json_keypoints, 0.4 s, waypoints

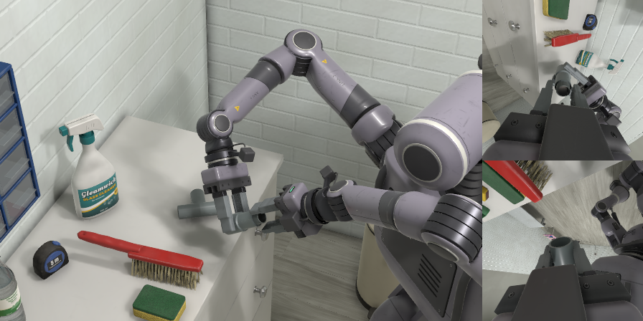R 407 -253 143, 8 72 -69, -86 -30 -41, 39. L 368 -204 191, 49 -64 -59, 37 -47 80, 38. Camera 869 820 1325, -31 -69 -65, -92 40 0
{"right": {"points": [398.1, -339.1, 225.9, 432.7, -244.1, 154.8, 382.0, -261.8, 130.8]}, "left": {"points": [309.5, -128.0, 262.6, 378.9, -218.0, 214.5, 357.9, -190.9, 168.1]}}

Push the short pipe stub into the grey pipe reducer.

{"right": {"points": [397.9, -339.0, 226.2, 428.3, -245.5, 153.1, 386.1, -260.2, 133.2]}, "left": {"points": [310.8, -128.7, 261.1, 373.4, -210.0, 197.9, 366.1, -200.7, 181.8]}}
